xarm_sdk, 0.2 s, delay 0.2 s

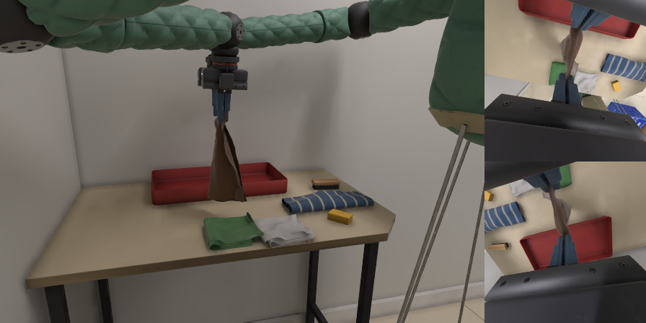R 733 120 283, -9 10 -99, 47 88 4, 2. L 650 164 284, 8 1 -100, -47 -88 -5, 3. Base. Camera -55 697 417, 73 -62 -28, -65 -76 0
right.set_servo_cartesian([732.5, 120.3, 283.1, 177.4, -7.4, 152.2])
right.set_gripper_position(17)
left.set_servo_cartesian([650.4, 164.4, 284.0, -177.4, -3.9, -28.1])
left.set_gripper_position(24)
base.move(0.0, 0.0, 0.0)

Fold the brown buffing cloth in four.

right.set_servo_cartesian([714.4, 81.5, 276.1, 178.7, -7.1, 152.0])
right.set_gripper_position(0)
left.set_servo_cartesian([632.3, 125.5, 276.9, -179.0, -3.9, -28.0])
left.set_gripper_position(0)
